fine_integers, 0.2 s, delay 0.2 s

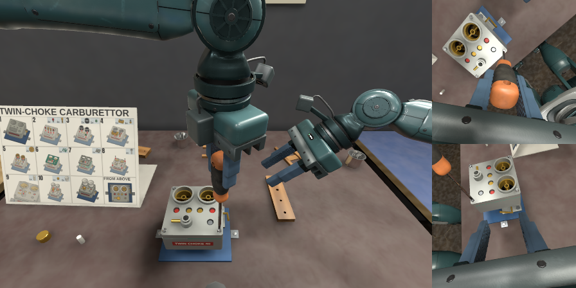R 415 -118 220, 1 72 -70, 100 0 1, 43. L 337 -10 298, 0 0 -100, -84 -54 0, 31. Base. Head 0 37. Camera 116 0 519, 80 0 -60, 0 -100 0
41530,-11780,21956,-17503,-17578,-7478,4320,33654,-956,29827,-27582,14980,12,3074,0,0,0,-17,6461

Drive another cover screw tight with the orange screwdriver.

41521,-11786,21896,-17505,-17578,-7473,4320,33792,-900,29865,-31380,548,42,0,-9,16,-2,-15,6462
